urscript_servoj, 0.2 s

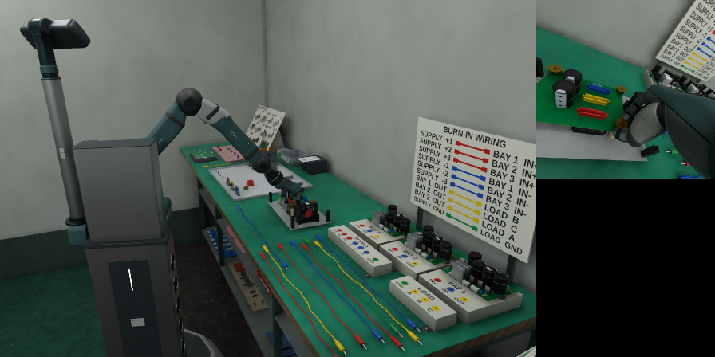R joints 81 33 108 -1 23, 180 -588 877, 24 -4 -97, -16 -99 0, 8, tips 15 31 124, 15 64 125, 7 44 63. Torso joints 581. Base. Camera -1343 -415 1527, 94 -5 -33, -6 -100 -3
servoj([1.4150, 0.5838, 1.8770, -0.0087, 0.3947])
rq_move(235)
set_thumb([0.015, 0.031, 0.124])
set_index([0.015, 0.064, 0.125])
set_middle([0.007, 0.044, 0.063])
set_torso([0.581])
set_base([0.000, 0.000, 0.0000])

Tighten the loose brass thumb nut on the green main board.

servoj([1.4175, 0.5822, 1.8804, -0.0102, 0.4005])
rq_move(255)
set_thumb([0.015, 0.036, 0.122])
set_index([0.016, 0.058, 0.123])
set_base([0.000, 0.000, -0.0003])
